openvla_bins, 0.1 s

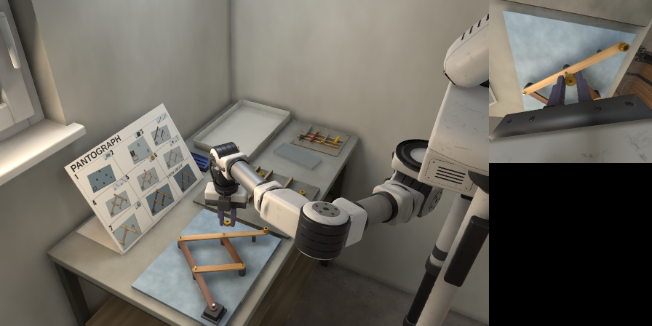R -49 166 1185, 0 81 58, 99 8 -11, 21. Camera 928, 1 -81 -59

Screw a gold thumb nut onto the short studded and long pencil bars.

126 133 131 128 121 122 30
